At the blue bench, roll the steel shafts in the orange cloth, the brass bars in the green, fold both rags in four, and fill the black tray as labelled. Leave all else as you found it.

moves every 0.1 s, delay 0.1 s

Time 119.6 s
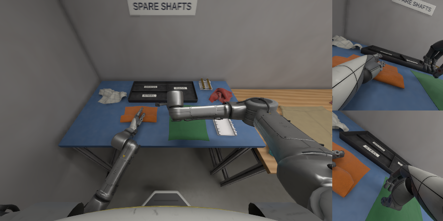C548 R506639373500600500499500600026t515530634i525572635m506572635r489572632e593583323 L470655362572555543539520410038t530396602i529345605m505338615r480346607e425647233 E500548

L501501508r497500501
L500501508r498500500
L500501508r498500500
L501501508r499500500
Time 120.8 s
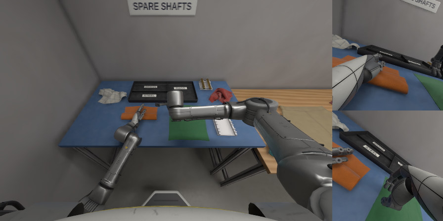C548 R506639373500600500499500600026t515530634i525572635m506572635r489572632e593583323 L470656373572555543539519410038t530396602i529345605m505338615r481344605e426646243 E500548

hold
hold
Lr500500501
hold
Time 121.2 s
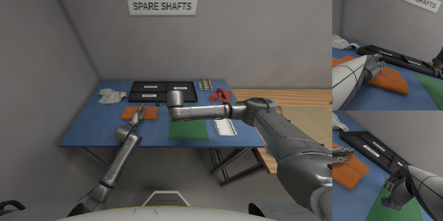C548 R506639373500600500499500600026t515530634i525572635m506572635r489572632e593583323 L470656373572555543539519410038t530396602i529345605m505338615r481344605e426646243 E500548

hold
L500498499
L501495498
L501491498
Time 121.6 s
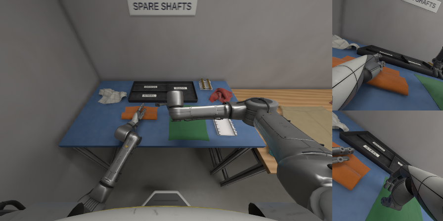C548 R506639373500600500499500600026t515530634i525572635m506572635r489572632e593583323 L470655373572555543539519410038t530396602i529345605m505338615r481343606e426646243 E500548

L500486497r499500500
L500483494r500499499
L500484490
L500488484r501500500
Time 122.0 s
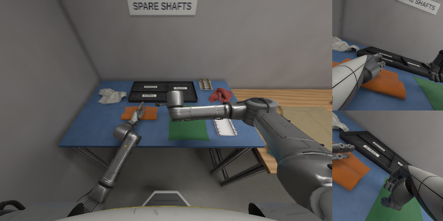C548 R506639373500600500499500600026t515530634i525572635m506572635r489572632e593583323 L470650372572555543539519410038t530396602i529345605m505338615r480343605e425646242 E500548

L500491479e494500485
L500495475
L500499475
L501504479r500499499
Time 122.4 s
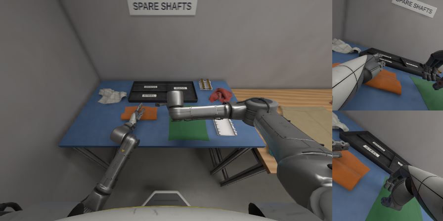C548 R506639373500600500499500600026t515530634i525572635m506572635r489572632e593583323 L470647365572555543539519410038t530396602i529345605m505338615r481343606e424646237 E500548

L501506486
L501508492r500499499
L500510496r500499498
L500509498
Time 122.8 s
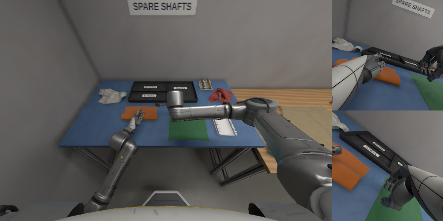C548 R506639373500600500499500600026t515530634i525572635m506572635r489572632e593583323 L470650358572555543539519410038t530396602i529345605m505338615r481342604e425646230 E500548

L500507499
L500505499r500499498
L500503499r498499498
Lr496499498
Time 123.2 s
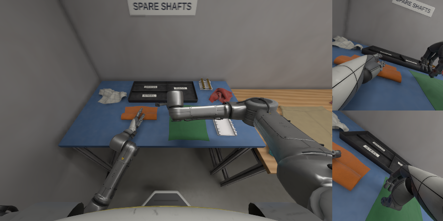C548 R506639373500600500499500600026t515530634i525572635m506572635r489572632e593583323 L470653358572555543539519410038t530396602i529345605m505338615r484343605e425646229 E500548

hold
Lr495499497
Lr494499497
Lr494499496
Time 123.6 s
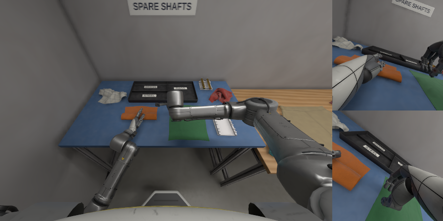C548 R506639373500600500499500600026t515530634i525572635m506572635r489572632e593583323 L470653358572555543539520410038t530396602i529345605m505338615r484343605e425646229 E500548

L500501500r494498495
L500501502r494498495
L500501504r495501499
L500500506
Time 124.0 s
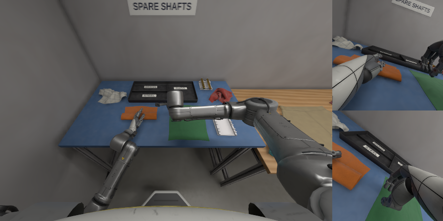C548 R506639373500600500499500600026t515530634i525572635m506572635r489572632e593583323 L470653359572555543539520410038t530396602i529345605m505338615r480340599e425646230 E500548

L500500507r497504505
L500501508
L500501509r499503505
L500501510r499502503
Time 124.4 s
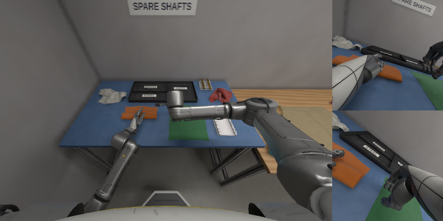C548 R506639373500600500499500600026t515530634i525572635m506572635r489572632e593583323 L470654362572555543539519410038t530396602i529345605m505338615r479342601e425647234 E500548

L501501510r499504505
L501502509
L501501509r499503505
L500502509r499503504
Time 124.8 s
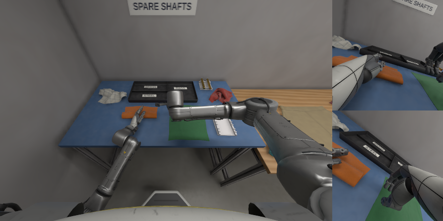C548 R506639373500600500499500600026t515530634i525572635m506572635r489572632e593583323 L470654367572555543539520410038t530396602i529345605m505338615r480343604e425646238 E500548

L501502510
L501502510r498503504
L501501510
L500501509
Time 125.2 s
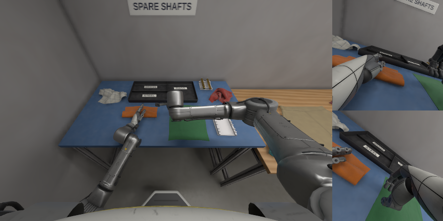C548 R506639373500600500499500600026t515530634i525572635m506572635r489572632e593583323 L470655371572555543539520410038t530396602i529345605m505338615r482343605e425646242 E500548

L501502509r497503503
L501503509
L501502510
L500502510r496502501
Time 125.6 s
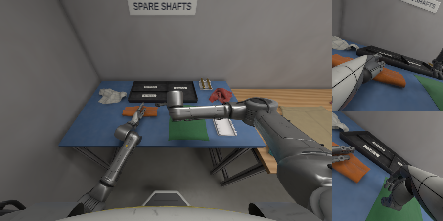C548 R506639373500600500499500600026t515530634i525572635m506572635r489572632e593583323 L470655375571555543539520410038t530396602i529345605m505338615r482344606e426646246 E500548

L500502510
L500502509
L500502508r497500500
L500502507
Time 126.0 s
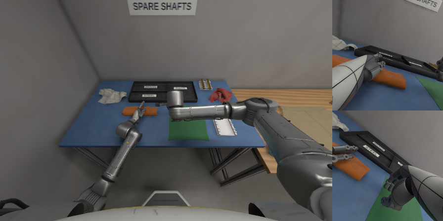C548 R506639373500600500499500600026t515530634i525572635m506572635r489572632e593583323 L470655379572555543539520410038t530396602i529345605m505338615r481345606e426645250 E500548

L500502504r497500500
L500501502r497500501
hold
hold
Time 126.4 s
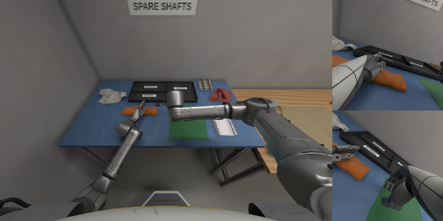C548 R506639373500600500499500600026t515530634i525572635m506572635r489572632e593583323 L470656381571555543539520410038t530396602i529345605m505338615r480342604e426645251 E500548

hold
Lr498504504
hold
Lr498501501
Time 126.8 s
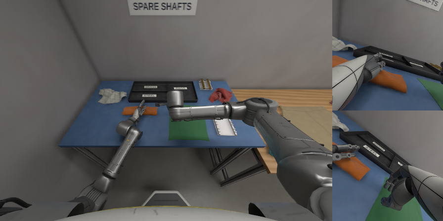C548 R506639373500600500499500600026t515530634i525572635m506572635r489572632e593583323 L470655382571555543539520410038t530396602i529345605m505338615r480344606e426645252 E500548

Lr498500500
Lr498500500
hold
hold
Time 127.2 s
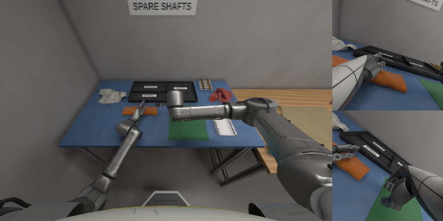C548 R506639373500600500499500600026t515530634i525572635m506572635r489572632e593583323 L470656382571555543539520410038t530396602i529345605m505338615r481343605e426645251 E500548

Lr498502501
hold
hold
hold
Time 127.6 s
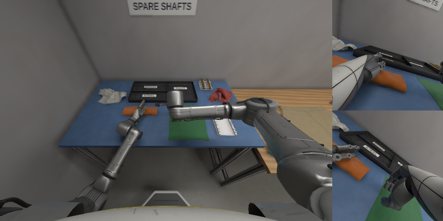C548 R506639373500600500499500600026t515530634i525572635m506572635r489572632e593583323 L470656381571555543539520410038t530396602i529345605m505338615r481344605e426645251 E500548

hold
L500498499
L500496498r498500501
L500491498
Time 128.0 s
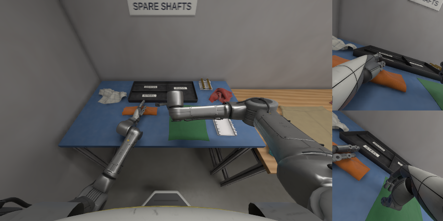C548 R506639373500600500499500600026t515530634i525572635m506572635r489572632e593583323 L470656381572555543539519410038t530396602i529345605m505338615r481344605e426645251 E500548

L500486497r499500500
L501482495r501500500
L501482491r502499499
L500485486
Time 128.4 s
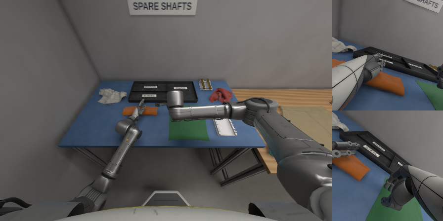C548 R506639373500600500499500600026t515530634i525572635m506572635r489572632e593583323 L470650380572555543539519410038t530396602i529345605m505338615r479344606e425645250 E500548

L500490481e494501488
L500496478
L500500478
L500503483
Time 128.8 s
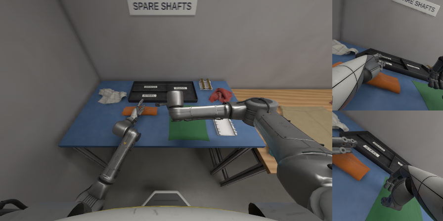C548 R507639373500600500499500600026t515530634i525572635m506572635r489572632e593583323 L470647373572555543539519410038t530396602i529345605m505338615r481343605e424646243 E500548

L501506488
L501508494
L500510497
L500509499
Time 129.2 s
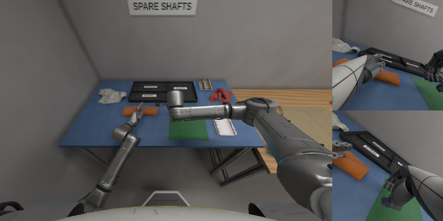C548 R506639373500600500499500600026t515530634i525572635m506572635r489572632e593583323 L470650369572555543539519410038t530396602i529345605m505338615r481343605e424646240 E500548

L500508499
L500505499
L500503499
hold
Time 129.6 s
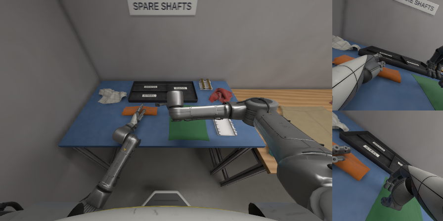C548 R506639373500600500499500600026t515530634i525572635m506572635r489572632e593583323 L470653369572555543539519410038t530396602i529345605m505338615r482343604e425646239 E500548

Lr498501501
Lr497502502
hold
Lr496502502
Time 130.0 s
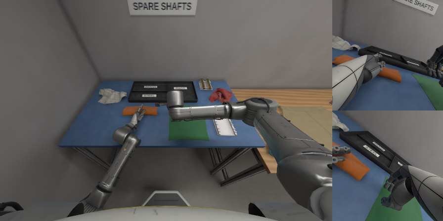C548 R506639373500600500499500600026t515530634i525572635m506572635r489572632e593583323 L470653369572555543539519410038t530396602i529345605m505338615r483343604e425646239 E500548

Lr496502502
hold
L500500500r496502502
L500500502r495502502
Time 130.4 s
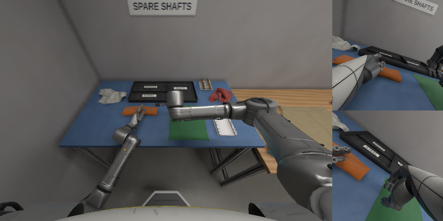C548 R506639373500600500499500600026t515530634i525572635m506572635r489572632e593583323 L470653369572555543539520410038t530396602i529345605m505338615r482343604e425646240 E500548

L500501505r495502503
L500501507
L500502509r496503503
L500502509r496503502
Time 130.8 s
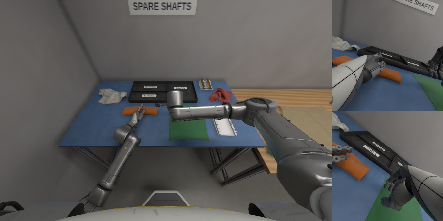C548 R506639373500600500499500600026t515530634i525572635m506572635r489572632e593583323 L470653371572555543539520410038t530396602i529345605m505338615r481342604e425646242 E500548

L501501510r496503503
L501501510
L500502510
L500502510r497503503
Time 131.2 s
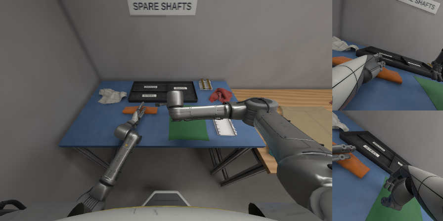C548 R506639373500600500499500600026t515530634i525572635m506572635r489572632e593583323 L470653376572555543539520410038t530396602i529345605m505338615r480343604e425646247 E500548

L500502510
L500502510
L500502509r497503503
L500502507
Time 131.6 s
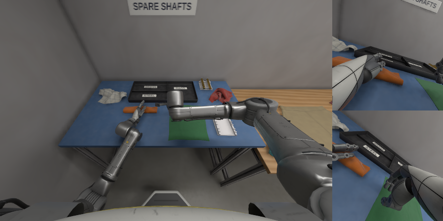C548 R506639373500600500499500600026t515530634i525572635m506572635r489572632e593583323 L470654380572555543539520410038t530396602i529345605m505338615r481344605e425645251 E500548

L500502504
L501502502
L501501501
L500501500
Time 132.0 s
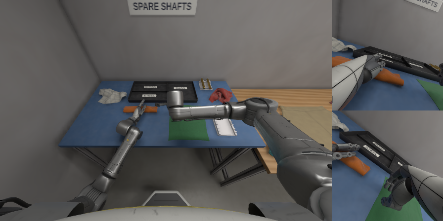C548 R506639373500600500499500600026t515530634i525572635m506572635r489572632e593583323 L470654382571555543539520410038t530396602i529345605m505338615r481344605e426645252 E500548

hold
hold
Lr497502502
hold
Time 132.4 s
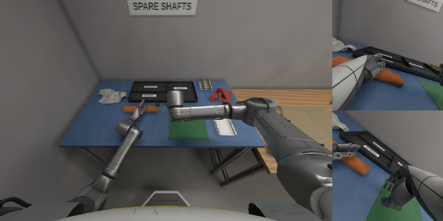C548 R506639373500600500499500600026t515530634i525572635m506572635r489572632e593583323 L470654382571555543539520410038t530396602i529345605m505338615r481344605e425645252 E500548

L500500499
L500498499
L500495499r497501502
L500491498
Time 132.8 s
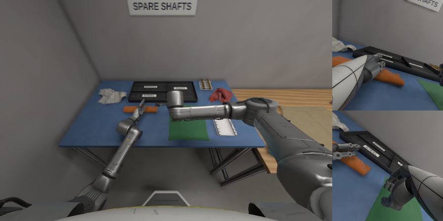C548 R506639373500600500499500600026t515530634i525572635m506572635r489572632e593583323 L470654382572555543539520410038t530396602i529345605m505338615r480345606e425645252 E500548

L500486498
L501482497r501500500
L499481497500500501500r502499498
L496482496499501503500r502498497
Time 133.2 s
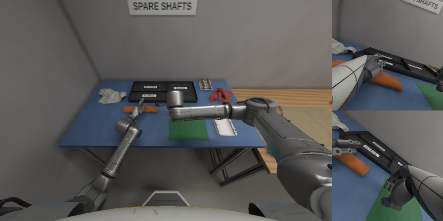C548 R506639373500600500499500600026t515530634i525572635m506572635r489572632e593583323 L470649381572555543539519410038t530396602i529345605m505338615r478345607e425645252 E500548

L491483494498502506500r502499498
L485484491497503509500
L479486489497503512500e464488508
L476487487496504514500
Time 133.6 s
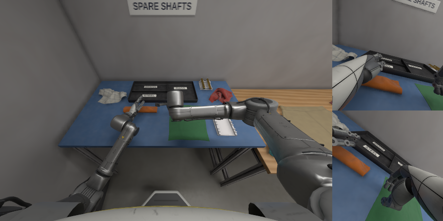C548 R506639373500600500499500600026t515530634i525572635m506572635r489572632e593583323 L466643379568561540536519409038t530396602i529345605m505338615r481344605e419643254 E500548

L474488487495504516500
L474488487495505517500
L474489487495505517500
L474489486495505517500
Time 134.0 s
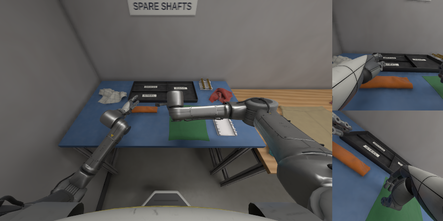C548 R507639373500600500499500600026t515530634i525572635m506572635r489572632e593583323 L454638373553579531525520405038t530396602i529345605m505338615r481344605e399634257 E500548

L474488486495504516500
L474488486495504516500
L474489486494505517500
L475489486494505517500
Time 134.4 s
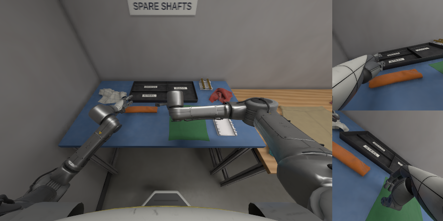C548 R507639373500600500499500600026t515530634i525572635m506572635r489572632e593583323 L443635367535591522516518403038t530396602i529345605m505338615r481344605e386625259 E500548

L475489487495504517500
L475490487495504516500
L477490487495504515500
L480491488495504514500
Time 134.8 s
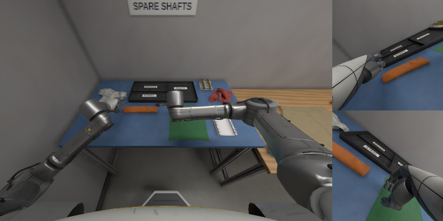C548 R507639373500600500499500600026t515530634i525572635m506572635r489572632e593583323 L433632362516598515507514401038t530396602i529345605m505338615r481344605e378617261 E500548

L485493491496503511500
L490495494498502508500
L495497496499501504500
hold
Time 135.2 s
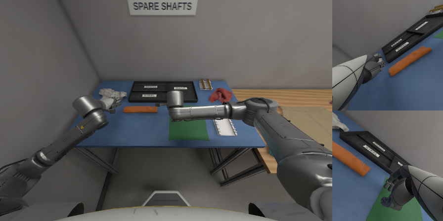C548 R507639373500600500499500600026t515530634i525572635m506572635r489572632e593583323 L425629358500600509501509400038t530396602i529345605m505338615r481344605e372610262 E500548

L500498499
hold
hold
B501497502
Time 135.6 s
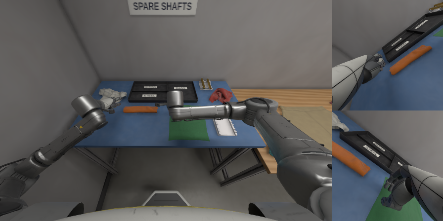C548 R507639373500600500499500600026t515530634i525572635m506572635r489572632e593583323 L424629358500600509501509400038t530396602i529345605m505338615r481344605e371610262 E500548

B505489508
L502499499 B510478516
B516466525
B520456532
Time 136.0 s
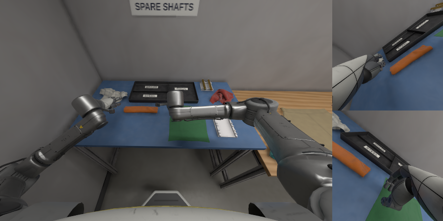C548 R507639373500600500499500600026t515530634i525572635m506572635r489572632e595583324 L425629358501600509501509400038t530396602i529345605m505338615r481344605e373610263 E500548

B524448538
B527443542
B529440544
B530439544
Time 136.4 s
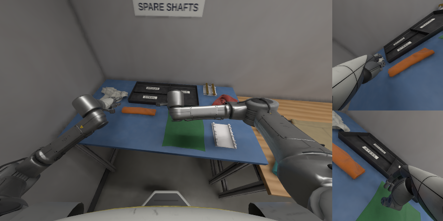C548 R507639373500600500499500600026t515530634i525572635m506572635r489572632e594583323 L424629358500600509501509400038t530396602i529345605m505338615r481344605e372610263 E500548

B528441543
B526447539
B521455533
B517464526
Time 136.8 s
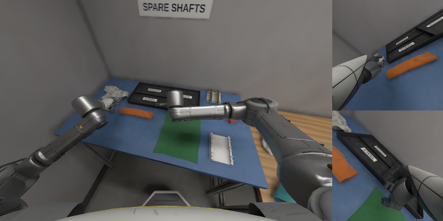C548 R506639373500600499499501600026t515530634i525572635m506572635r489572632e593583325 L424629357500600509501509400038t530396602i529345605m505338615r481344605e372610261 E500548

L497500498500500500500 B511474519
L498499498 B506487510
hold
L498499498
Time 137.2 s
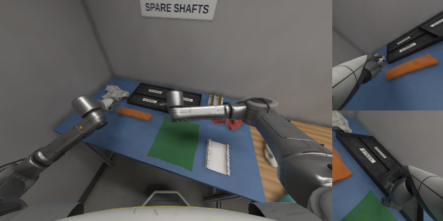C548 R506639372500600499499501600026t515530634i525572635m506572635r489572632e592583322 L424629357500600508501508400038t530396602i529345605m505338615r481344605e370610262 E500548

hold
hold
hold
hold
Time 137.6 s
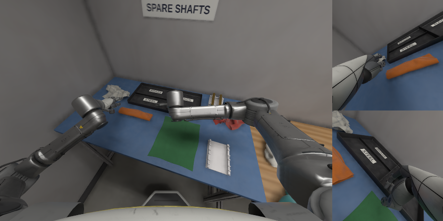C548 R507639373500600500499500600026t515530634i525572635m506572635r489572632e594583323 L424629358500600508501508400038t530396602i529345605m505338615r481344605e372610263 E500548

hold
hold
hold
E488500
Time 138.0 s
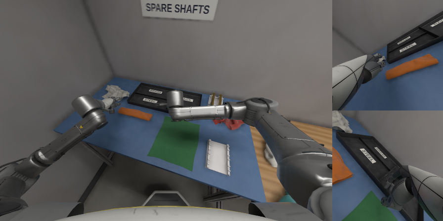C548 R507639373500600500499500600026t515530634i525572635m506572635r489572632e593583323 L424629358500600508501508400038t530396602i529345605m505338615r481344605e371610262 E500548

E464500
E439500
E428500
E441500
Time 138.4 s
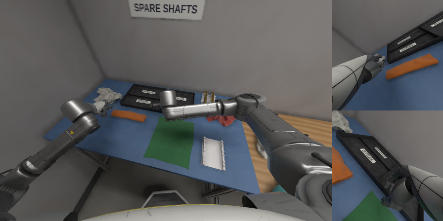C548 R485639372500600500485500599026t515530634i525572635m506572635r489572632e579583335 L406629345499600508515508402038t530396602i529345605m505338615r481344605e368610243 E492548

hold
hold
hold
hold
